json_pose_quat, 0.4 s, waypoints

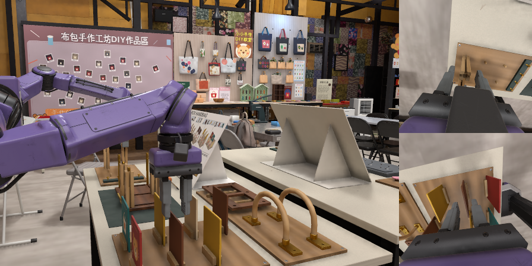R 397 -493 122, 0 0 -100, -99 11 0, 30. L 528 397 109, 0 0 -100, -11 -99 0, 50. Base. Camera 143 -1082 363, 46 88 -14, 89 -46 0
{"right": {"position": [0.397, -0.493, 0.122], "rotation": [0.001, 0.667, -0.745, 0.002], "gripper": 0.030}, "left": {"position": [0.528, 0.397, 0.109], "rotation": [0.000, 0.999, -0.053, 0.001], "gripper": 0.050}, "base": [0.000, 0.000, 0.000]}

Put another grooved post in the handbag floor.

{"right": {"position": [0.397, -0.494, 0.122]}, "left": {"position": [0.528, 0.397, 0.073], "rotation": [0.002, 0.999, -0.053, 0.000]}}
